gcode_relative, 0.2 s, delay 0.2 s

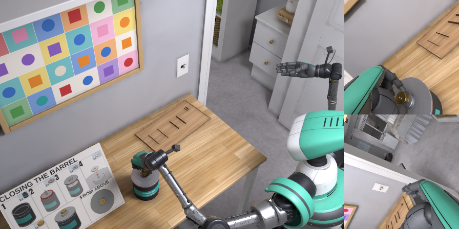R 449 -292 315, 50 86 -1, 79 -47 -39, 96, tips 15 -12 123, 21 106 124, 4 106 125, -13 107 122, -28 104 102. L 583 474 148, 1 -1 -100, -99 16 -1, 9, tips 12 -28 124, 18 -61 124, 7 -45 69, -10 -41 62, -21 -41 56. Base. Camera -101 1040 1394, 48 -50 -72, -71 -70 1

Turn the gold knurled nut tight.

T2 G91 G1 X0.0 Y0.0 Z0.0 A0.0 B0.0 C0.0 S0.0
T2 M100 (thumb) -1.6 -2.9 1.2
T2 M100 (index) 1.6 1.9 0.5
